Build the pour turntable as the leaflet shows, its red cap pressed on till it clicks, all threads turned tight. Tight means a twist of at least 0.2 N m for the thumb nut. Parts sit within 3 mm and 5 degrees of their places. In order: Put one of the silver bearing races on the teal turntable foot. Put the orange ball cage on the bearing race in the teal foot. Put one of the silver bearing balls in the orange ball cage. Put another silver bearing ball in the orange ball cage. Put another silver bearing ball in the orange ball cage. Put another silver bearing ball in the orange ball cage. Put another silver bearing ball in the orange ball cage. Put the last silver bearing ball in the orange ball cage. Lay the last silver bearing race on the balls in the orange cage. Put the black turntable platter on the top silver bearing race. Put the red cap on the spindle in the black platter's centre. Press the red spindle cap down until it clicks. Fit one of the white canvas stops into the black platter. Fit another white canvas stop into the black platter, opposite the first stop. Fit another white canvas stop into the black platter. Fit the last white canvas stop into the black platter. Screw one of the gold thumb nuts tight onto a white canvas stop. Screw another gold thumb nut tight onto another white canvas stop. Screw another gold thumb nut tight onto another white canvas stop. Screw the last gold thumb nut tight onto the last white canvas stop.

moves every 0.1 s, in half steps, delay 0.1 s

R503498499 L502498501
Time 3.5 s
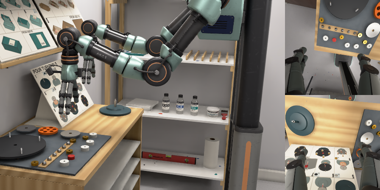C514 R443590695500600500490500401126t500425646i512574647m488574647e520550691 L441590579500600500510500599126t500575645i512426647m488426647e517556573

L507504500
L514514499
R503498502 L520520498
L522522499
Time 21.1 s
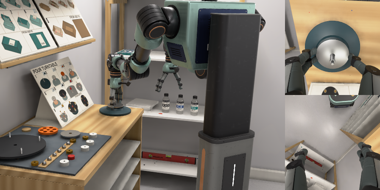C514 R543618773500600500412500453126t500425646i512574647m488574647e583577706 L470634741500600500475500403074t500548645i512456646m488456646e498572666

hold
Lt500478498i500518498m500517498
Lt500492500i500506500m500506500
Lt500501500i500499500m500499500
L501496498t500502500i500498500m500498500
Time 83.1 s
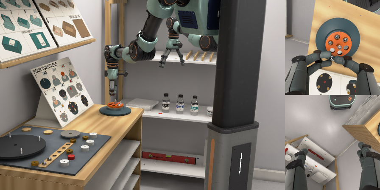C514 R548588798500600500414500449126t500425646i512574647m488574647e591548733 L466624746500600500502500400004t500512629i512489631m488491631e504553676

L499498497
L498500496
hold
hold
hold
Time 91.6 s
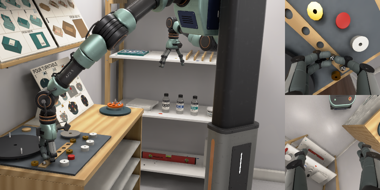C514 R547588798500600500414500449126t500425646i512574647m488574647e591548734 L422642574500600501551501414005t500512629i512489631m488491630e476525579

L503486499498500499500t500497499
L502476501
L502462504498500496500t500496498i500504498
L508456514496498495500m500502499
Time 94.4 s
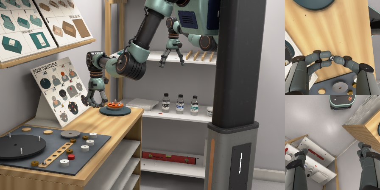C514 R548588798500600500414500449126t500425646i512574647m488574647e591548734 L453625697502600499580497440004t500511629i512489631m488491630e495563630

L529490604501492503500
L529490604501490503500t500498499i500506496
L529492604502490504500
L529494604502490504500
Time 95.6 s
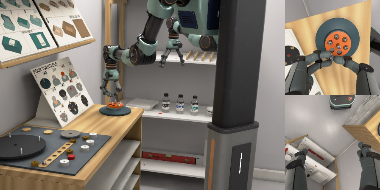C514 R548588798500600500414500449126t500425646i512574647m488574647e591548733 L464623739500600500587500451004t500512629i512489631m488491631e504557670

hold
hold
L499498497
L499500497
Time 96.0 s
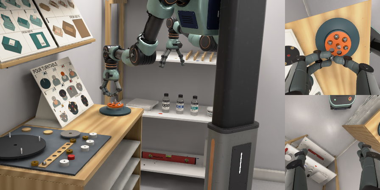C514 R548588798500600500414500449126t500425646i512574647m488574647e591548733 L464623739500600500587500451004t500512629i512489631m488491631e504557670

hold
hold
hold
L500512496
L500526496
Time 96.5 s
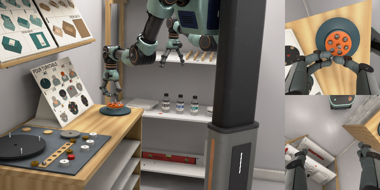C514 R548588798500600500414500449126t500425646i512574647m488574647e591548733 L464625739500600500587500451004t500512629i512489631m488491631e504557670

L500540496
L501540498
L502534497
L501522498
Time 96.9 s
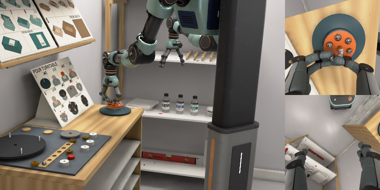C514 R548588798500600500414500449126t500425646i512574647m488574647e591548733 L464633739500600500587500451004t500512629i512489631m488491631e503556671

L501510498
hold
hold
hold
hold
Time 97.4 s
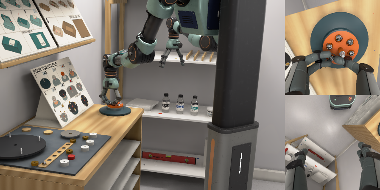C514 R548588798500600500414500449126t500425646i512574647m488574647e591548733 L464634739500600500587500451004t500512629i512489631m488491631e503555671

Lt500497499i500506496
L501496498t500499500i500502499m500501500
L501494498t500501500i500499500m500499500
L501490498t500502500i500498500m500498500
L502476497t500504500i500496500m500496500
L502458497t500505500i500495500m500495500
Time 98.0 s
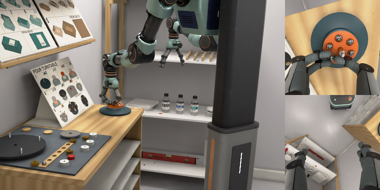C514 R548588798500600500414500449126t500425646i512574647m488574647e591548733 L464633739500600500587500451007t500513629i512488631m488490631e503556671

L501448494i500496500m500493500
L499448486498502499500i500497499m500495500
L493466465498506499500i500499499
L487486441499510497500
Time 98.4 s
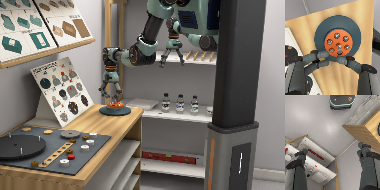C514 R548588798500600500414500449126t500425646i512574647m488574647e591548733 L463623737500600500587500450017t500517629i512483631m488484631e504558667

L480500413499514497500
L473502397499518497500
L473504393498520499500
L473504393497518498500
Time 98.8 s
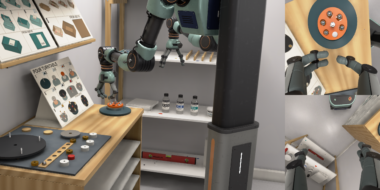C514 R548588798500600500414500449126t500425646i512574647m488574647e591548733 L459623719501600500581499441017t500518629i512483631m488483631e501563650

L474504391498518496500
L474504396498518496500
L473506393498520496500
L473506393499520497500
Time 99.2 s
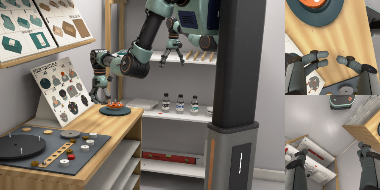C514 R548588798500600500414500449126t500425646i512574647m488574647e591548734 L453625697503600498572496431017t500518629i512483631m488483631e494563629

L473506390499518497500
L474506391499518497500
L474506391498518496500
L473506393498520496500
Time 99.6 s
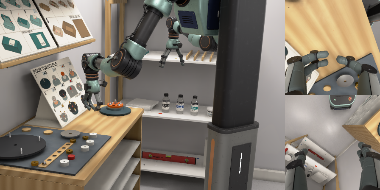C514 R548588798500600500414500449126t500425646i512574647m488574647e591548734 L447626675504600497562495422017t500518629i512483631m488483631e485554607

L474506396500518496500
L473506393500518496500
L475504394499518497500
L474504391499520497500
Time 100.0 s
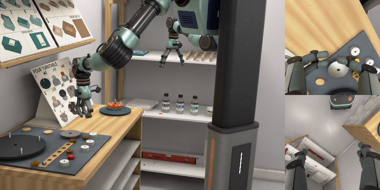C514 R547588798500600500414500449126t500425646i512574647m488574647e591548734 L441628653507600495551492414017t500518629i512483631m488483631e477539591

L475504394501520498500
L474504391501518498500
L475504394501518498500
L474506391499520497500
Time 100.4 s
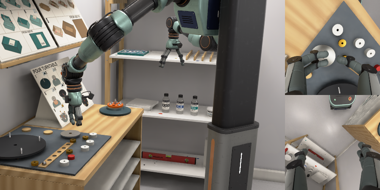C514 R548588798500600500414500449126t500425646i512574647m488574647e591548734 L435630631508600495538492408017t500518629i512483631m488483631e470521583

L476506392501520498500
L474504391501518498500
L474504391502518501500
L474504391502518501500
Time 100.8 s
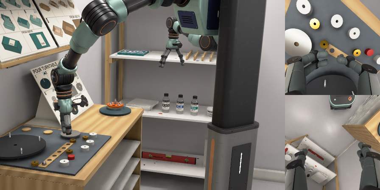C514 R547588798500600500414500449126t500425646i512574647m488574647e591548734 L429631608508599494525492404017t500518629i512483631m488483631e466511581

L477504395503520502500
L476504392504520505500
L477504391506520506500
L477504395506520506500
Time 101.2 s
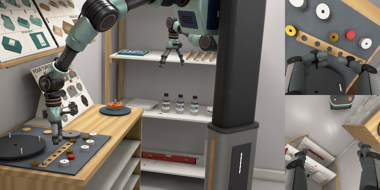C514 R547588798500600500414500449126t500425646i512574647m488574647e591548734 L424633586505600496512496401017t500518629i512483631m488483631e469511579

L479504403505518508500
L482506417505516508500
L489510444501510505500
L497514470501506503500
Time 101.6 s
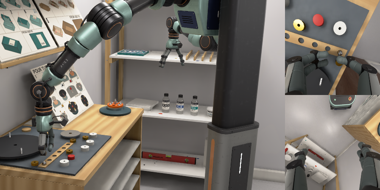C514 R548588798500600500414500449126t500425646i512574647m488574647e591548734 L419634567501600500501500400017t500518629i512483631m488483631e474520578

L501510491
hold
L503498499
hold
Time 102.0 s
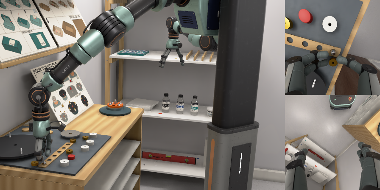C514 R547588798500600500414500449126t500425646i512574647m488574647e591548734 L418637565500600500499500400017t500518629i512483631m488483631e474523580

hold
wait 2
L504496500
hold
hold
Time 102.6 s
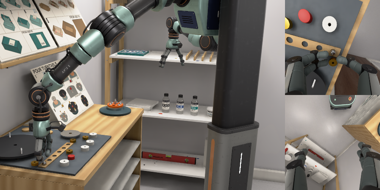C514 R547588798500600500414500449126t500425646i512574647m488574647e591548734 L418636565500600500499500400017t500518629i512483631m488483631e474523579

hold
L505510496502500501500
L507522492
L508528495
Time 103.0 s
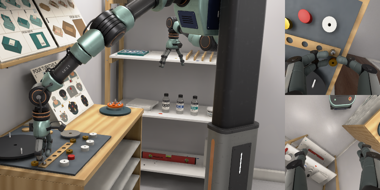C514 R548588798500600500414500449126t500425646i512574647m488574647e591548734 L419638565500600501499501400017t500518629i512483631m488483631e475526581

L505524499
L504514500
hold
hold
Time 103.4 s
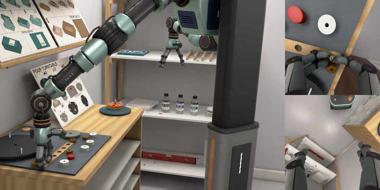C514 R547588798500600500414500449126t500425646i512574647m488574647e591548734 L419642565500600501499501400017t500518629i512483631m488483631e476531585

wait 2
Lt500495500i500504500m500504500
Li500505500m500505500
Lt500495500i500505500m500505500
Lt500497500i500505500m500505500
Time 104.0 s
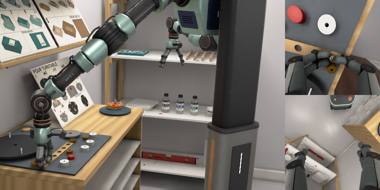C514 R548588798500600500414500449126t500425646i512574647m488574647e591548734 L419642564500600501499501400010t500514629i512486631m488486631e476531584

Lt500497500i500505500m500505500
Lt500502500i500499500m500505500
Lt500500499i500501499m500500499
Lt500498498i500502498m500501498
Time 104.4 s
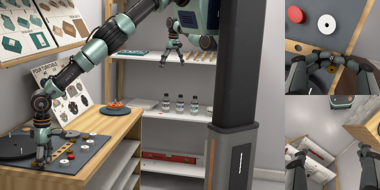C514 R548588798500600500414500449126t500425646i512574647m488574647e591548734 L419642565500600501499501400006t500513630i512488631m488491631e476531584

L503498499t500496498m500500499
L503486499i500503499
L502474501498500499500m500502500
L503460507497498498500i500504499m500502499
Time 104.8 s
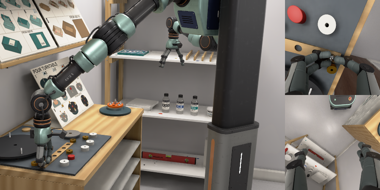C514 R547588798500600500414500449126t500425646i512574647m488574647e591548734 L419641564500600500499500400005t500512629i512489630m488490630e475528582

L506456517496496495500m500503499
L515464544495490492500t500497499
L522478572493486491500i500504498
L530488595493480491500
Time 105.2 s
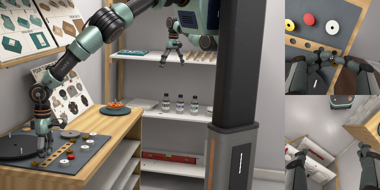C514 R548588798500600500414500449126t500425646i512574647m488574647e591548734 L421634570504600497504497400005t500512629i512489631m488491630e471516578

L532488606493478491500
L535488609492476493500t500496498i500505497m500503498
L535488609492476493500
L535488609495474497500m500504498
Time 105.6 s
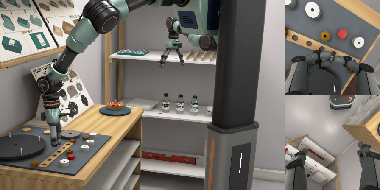C514 R547588798500600500414500449126t500425646i512574647m488574647e591548734 L427632592510599492518490402004t500512629i512489631m488491630e467511580

L533488604496476500500
L535488609497476501500
L535490609499474502500
L534490607499476502500m500503499
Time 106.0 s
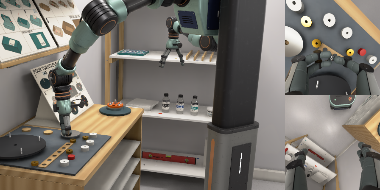C514 R548588798500600500414500449126t500425646i512574647m488574647e591548734 L434631615512599491535487407004t500512629i512489631m488491630e468517582

L536490608498476503500t500497499i500504498m500502499
L534488607500476504500
L534488607501476505500
L534490607501476505500
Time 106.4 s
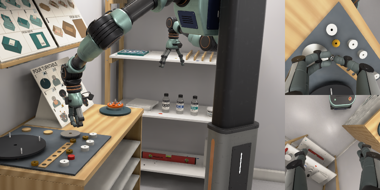C514 R548588798500600500414500449126t500425646i512574647m488574647e591548734 L440629637511599492551488415004t500512629i512489631m488491631e474532587

L536490610500476504500
L536490608501478505500
L536490608500478507500
L535490605500476507500
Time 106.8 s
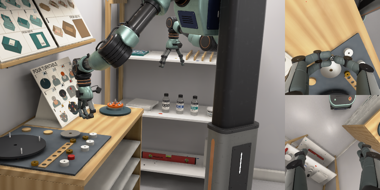C514 R547588798500600500414500449126t500425646i512574647m488574647e591548734 L447627660509599494564490424004t500512629i512489631m488491631e483549600

L534488607501476505500
L536488608503476507500
L535490609503476507500
L536490608501476505500
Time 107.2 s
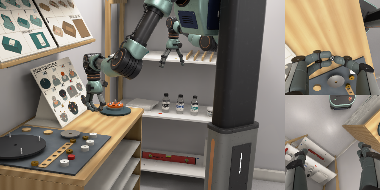C514 R547588798500600500414500449126t500425646i512574647m488574647e591548734 L454625682505600497577494437004t500512629i512489631m488491631e493562619

L534490607501478505500
L536490608503478507500
L536490608504476505500
L534492607502476504500
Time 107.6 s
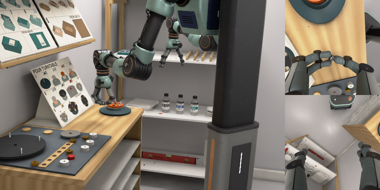C514 R548588798500600500414500449126t500425646i512574647m488574647e591548733 L460624705502600498587497450004t500512629i512489631m488491631e502566641

L534494607502476504500
L531496600502478504500i500505497m500503499
L528496589502480504500i500506496m500503498
L521496566502486501500
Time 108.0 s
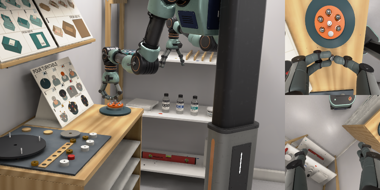C514 R548588798500600500414500449126t500425646i512574647m488574647e591548733 L467623727500600500594500465004t500512629i512489631m488491631e508562660

L514498539502492501500t500496498
L506500513
hold
hold
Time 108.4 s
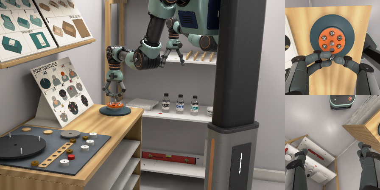C514 R548588798500600500414500449126t500425646i512574647m488574647e591548733 L469623735499600500596501470004t500512629i512489631m488491630e509560665

hold
hold
hold
hold
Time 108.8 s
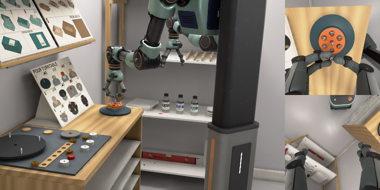C514 R548588798500600500414500449126t500425646i512574647m488574647e591548733 L469623734499600500595501470004t500512629i512489631m488491630e509561665

L499500497
hold
hold
hold
L501510498
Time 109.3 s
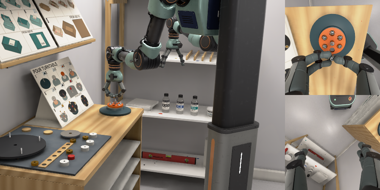C514 R548588798500600500414500449126t500425646i512574647m488574647e591548733 L469624734499600500595501470004t500512629i512489631m488491630e509561665

L501524498
L502534497
L502536497
L502532497
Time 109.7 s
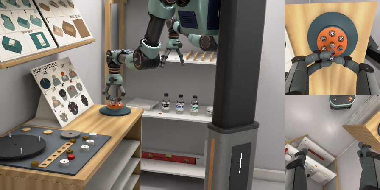C514 R548588798500600500414500449126t500425646i512574647m488574647e591548733 L469630734499600500595501470004t500512629i512489631m488491630e508560665

L501522498
L503510499
hold
hold
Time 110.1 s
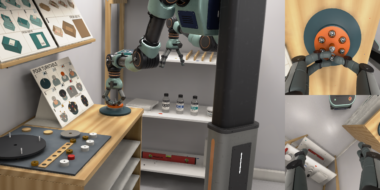C514 R548588798500600500414500449126t500425646i512574647m488574647e591548733 L469634734499600500595501470004t500512629i512489631m488491630e508560666

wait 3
Lt500498499i500503498m500502499
L501496498t500501500i500501500m500501500
L501494498t500502500i500498500m500498500
L501492498t500503500i500497500m500497500
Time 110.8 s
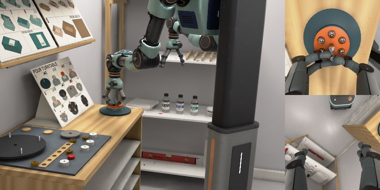C514 R548588798500600500414500449126t500425646i512574647m488574647e591548733 L469633734499600500595501470005t500513629i512489631m488491631e508560666

L501482498t500504500i500495500m500495500
L501470498t500504500i500495500m500494500
L502452497m500495500
L502442497
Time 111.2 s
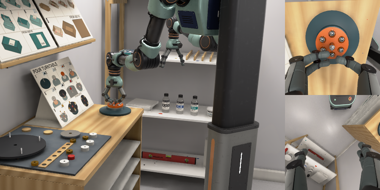C514 R548588798500600500414500449126t500425646i512574647m488574647e591548733 L469629734499600501595501470014t500517629i512484631m488486631e509561665

L501448498
L501462498
L501480498
hold
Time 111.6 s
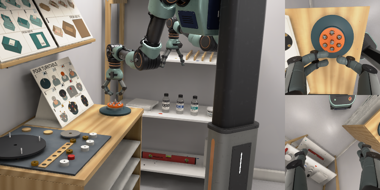C514 R548588798500600500414500449126t500425646i512574647m488574647e591548733 L469620734499600501595501470017t500518629i512483631m488483631e509561664

hold
hold
Lt500503503i500498502m500497502
Lt500514512i500486511m500486511
Lt500532517i500465517m500465517
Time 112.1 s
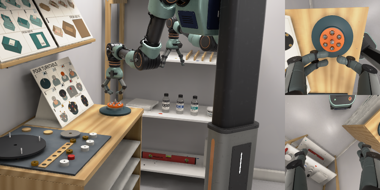C514 R548588798500600500414500449126t500425646i512574647m488574647e591548733 L469620734499600500595501470024t500521633i512480635m488480634e509561664

Lt500549514i500456514m500456515
Li500461505m500461506
Lt500524500
Lt500512497i500486497m500486497
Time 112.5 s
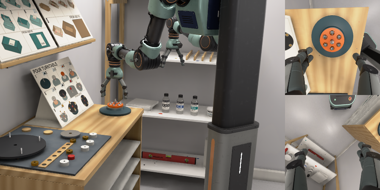C514 R548588798500600500414500449126t500425646i512574647m488574647e591548733 L469620734499600500595501470118t500569648i512434648m488434648e509561664

Li500492499
Lm500495499
L500498496t500497500i500504500m500503500
L497498486500504500500t500488500i500512500m500512500
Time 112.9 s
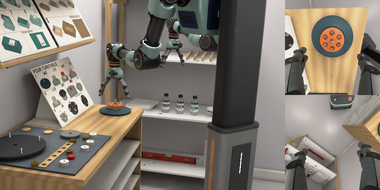C514 R548588798500600500414500449126t500425646i512574647m488574647e591548733 L469620734499600500595501470126t500574646i512427647m488427647e509561664

L490498471500510500500t500488500i500511500
L479498445500518500500t500490499i500510499m500511499
L468498420500526500500t500493500i500504500m500504500
L462500405500534500500t500495500i500504500m500505500
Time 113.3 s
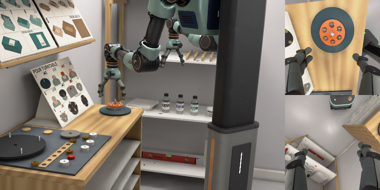C514 R548588798500600500414500449126t500425646i512574647m488574647e591548733 L465620724499600500591501459102t500560646i512441647m488441647e506563655

L458502398500536500500t500500501m500502500
L457504400500536500500t500496502i500509501m500509501
L458508398498536499500t500499499i500503500m500502500
L459512401498536499500t500497499i500503500m500503500
